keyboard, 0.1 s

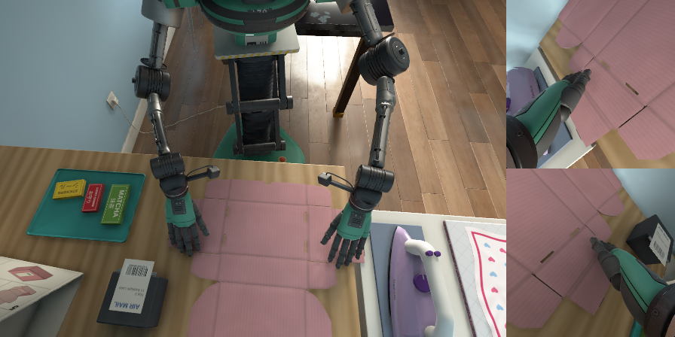R -187 735 244, -2 96 27, 8 27 -96, 30, tips 56 104 74, 27 143 98, 4 156 99, -18 145 97, -39 121 88. L 232 736 210, 7 96 27, 24 -28 93, 31, tips 55 -104 75, 27 -144 97, 3 -156 98, -17 -144 98, -40 -121 88. Base. Camera 1551, -2 88 47, 100 2 0

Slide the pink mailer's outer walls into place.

R> d1 w11 x1 L> w11 x2
